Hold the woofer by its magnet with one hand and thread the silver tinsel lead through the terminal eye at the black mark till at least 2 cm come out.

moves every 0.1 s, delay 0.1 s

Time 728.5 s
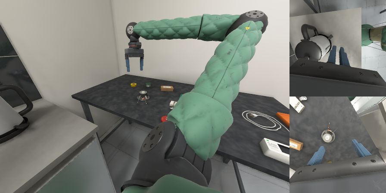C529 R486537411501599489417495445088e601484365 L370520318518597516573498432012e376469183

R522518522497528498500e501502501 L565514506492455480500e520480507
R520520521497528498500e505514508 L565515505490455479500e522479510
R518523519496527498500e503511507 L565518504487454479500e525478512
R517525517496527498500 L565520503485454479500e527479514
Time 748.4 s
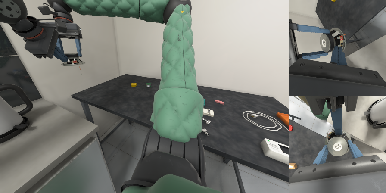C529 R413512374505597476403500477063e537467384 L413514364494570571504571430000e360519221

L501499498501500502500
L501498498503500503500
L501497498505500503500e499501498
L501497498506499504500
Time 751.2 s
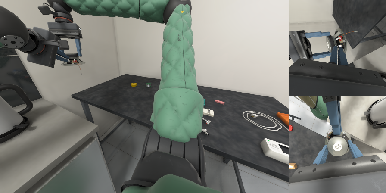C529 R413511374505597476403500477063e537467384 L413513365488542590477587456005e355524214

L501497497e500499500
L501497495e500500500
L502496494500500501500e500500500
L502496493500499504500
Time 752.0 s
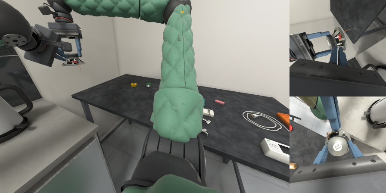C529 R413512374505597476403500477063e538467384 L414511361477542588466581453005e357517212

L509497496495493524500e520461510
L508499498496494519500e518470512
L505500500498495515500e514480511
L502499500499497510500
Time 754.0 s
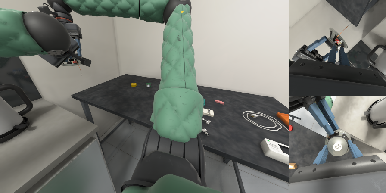C529 R413512374505597476403500477063e537467384 L416512364452534581444558442012e367497218

hold
L500498498500500500497
L500499498
L500499498
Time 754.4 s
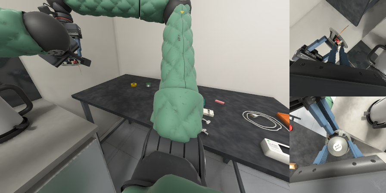C529 R413512374505597476403500477063e537467384 L416512364452534581444558441010e367497218

L500499498500500500497
hold
L501498499
hold
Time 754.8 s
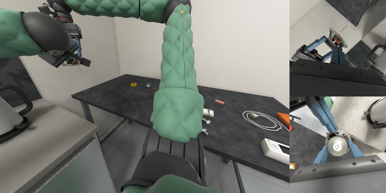C529 R413512374505597476403500477063e537467384 L416512363452534581444558441001e367497218

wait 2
L501498498
hold
L501498497
L502498496
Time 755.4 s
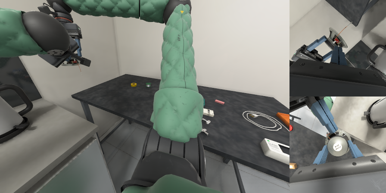C529 R413512374505597476403500477063e537467384 L416512363452534581444558441001e367497218

L503497496
L503497495
L503496494e500500500
L503496494e500499500
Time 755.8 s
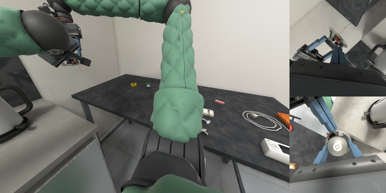C529 R413512374505597476403500477063e537467384 L416512362452534581444558441001e367497218

L504496493
L504496492
L504496492
L505495492
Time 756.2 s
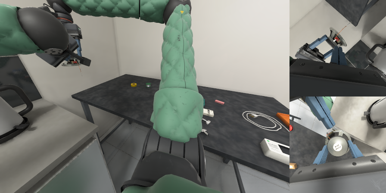C529 R413512374505597476403500477063e537467384 L418511360452534581444558441001e367495216

L506495491
L506495491
L505496492
L504496493
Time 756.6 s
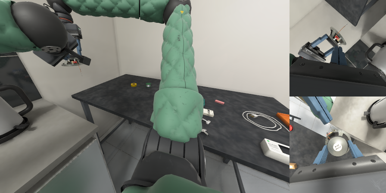C529 R413512374505597476403500477063e537467384 L419510357452534581444558441001e367494215

L503496494
L503497495
hold
L501498498
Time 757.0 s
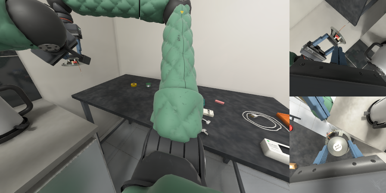C529 R413512374505597476403500477063e537467384 L421509355452534581444558441001e367494214

hold
hold
hold
L501498498500500500524
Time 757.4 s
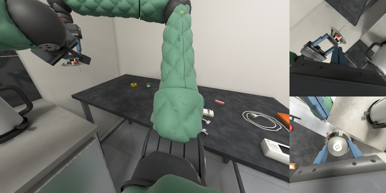C529 R413512374505597476403500477063e537467384 L421509355452534581444558441001e367494214

L501498497
L503497495e500500500
L505496492e500499498
L508493486e500498496
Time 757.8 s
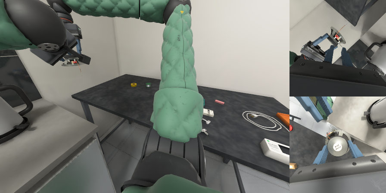C529 R413512374505597476403500477063e537467384 L421509355452534581444558441025e367493213

L511491480e499497493
L513489476e500495492
L514489477e500495492
L509493485
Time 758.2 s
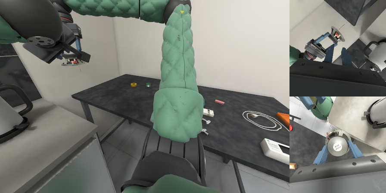C529 R413512374505597476403500477063e537467384 L425506348452534581444558441025e368490210

L504497494
hold
hold
R504498499500502500500
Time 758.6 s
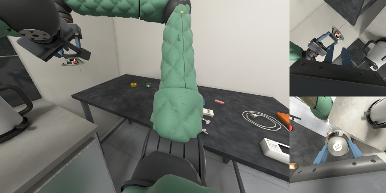C529 R413512374505597476403500477063e537467384 L427504344452534581444558441025e368488208

R508499500500505500500
R514502503500510500500
R520506506500515499500 L501498498
R527510509500518499500
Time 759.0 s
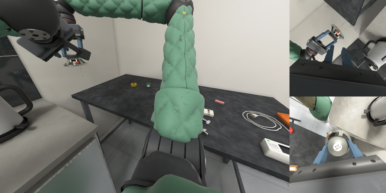C529 R416513375503597476401500485063e541468384 L427504344452534581444558441025e369488208

R533512512500519500500
R540516514500519500500
R545519516500519500500
R546520517500516499500
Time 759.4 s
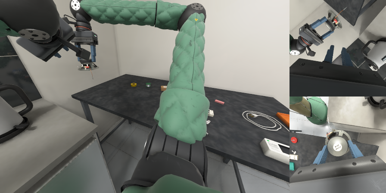C529 R429519381497597476401500513063e557475385 L427504344452534581444558441025e368488208

R546521517500513499500e542517493
R546522517501511499500e541512487
R547523516501508499500e541516488
R550527518501506499500e541521489
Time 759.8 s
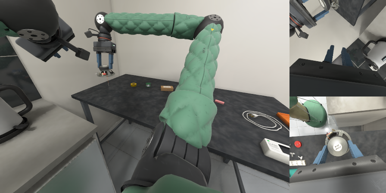C529 R448529388492597477406500533063e577484382 L427504344452534581444558441025e367489207

R551530520500503500500e539520487
R551531520
R549533520
R545532519501500499500
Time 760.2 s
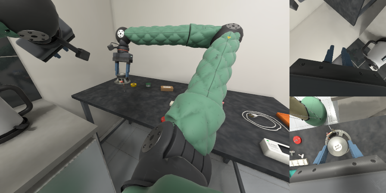C529 R468543397490597477408500538063e596493376 L427504344452534581444558441025e367489208

R539531517
R535530517
R530530516
R527529516
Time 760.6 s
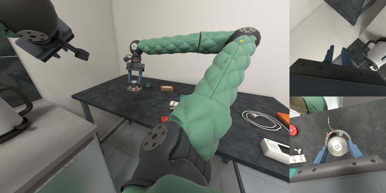C529 R485558406491597478408500539063e606496368 L426504344452534581444558441025e367489208

R522527515
R518525514
R513522513
R510520513
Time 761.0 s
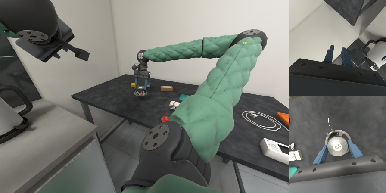C529 R494571412491597478408500538063e610498366 L426504344452534581444558441025e367489208

R507517512
R505514510
R504510508
R502506507
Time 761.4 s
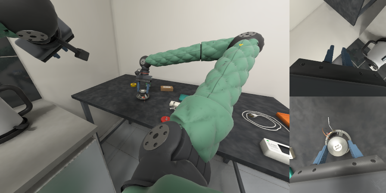C529 R497580418491597478408500538063e609500368 L426504344452534581444558441025e367489208

R502504505
R501502502
hold
hold
